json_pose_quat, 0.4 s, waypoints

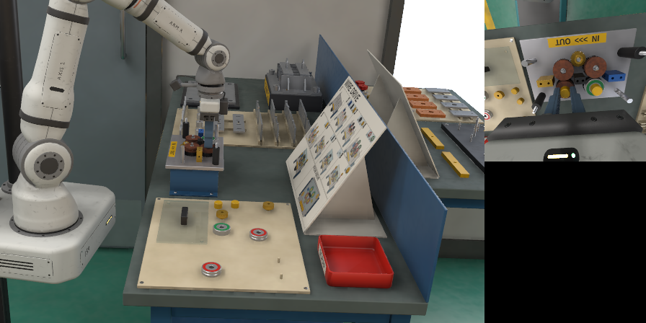R 394 248 105, 0 -1 -100, -16 99 -1, 19. Base. Camera 641 -1261 685, -10 92 -38, 99 13 6
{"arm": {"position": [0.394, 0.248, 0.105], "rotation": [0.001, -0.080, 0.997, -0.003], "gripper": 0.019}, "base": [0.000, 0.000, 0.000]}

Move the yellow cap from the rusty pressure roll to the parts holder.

{"arm": {"position": [0.394, 0.243, 0.125], "rotation": [0.000, -0.076, 0.997, -0.004], "gripper": 0.000}, "base": [0.001, 0.000, 0.000]}
